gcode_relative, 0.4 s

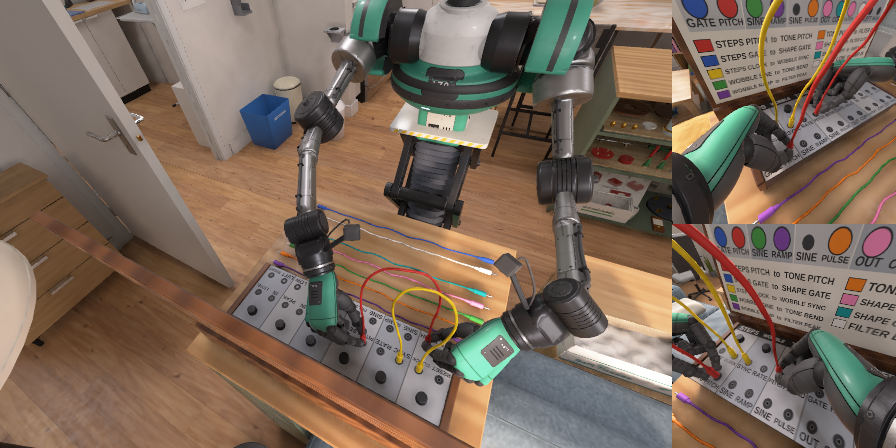R 678 39 84, -9 60 -80, 99 11 -2, 0, tips 13 37 125, 16 57 126, 7 45 63, -10 43 56, -22 42 51. L 633 158 82, -17 -61 -77, -97 23 4, 0, tips 14 -37 124, 17 -56 126, 7 -45 63, -10 -43 56, -22 -42 51. Base. Camera 877 145 635, -57 -37 -73, -46 88 -8

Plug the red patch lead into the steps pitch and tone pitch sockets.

T1 G91 G1 X-1.0 Y0.7 Z12.1 A3.3 B-0.7 C-0.1 S0.4
T1 M100 (thumb) -1.3 -14.4 4.2
T1 M100 (index) -2.1 14.3 4.8
T2 G91 G1 X-1.5 Y-0.3 Z13.4 A-0.7 B-1.7 C0.1 S0.0
T2 M100 (thumb) -2.0 13.0 3.9
T2 M100 (index) -1.2 -12.5 4.1
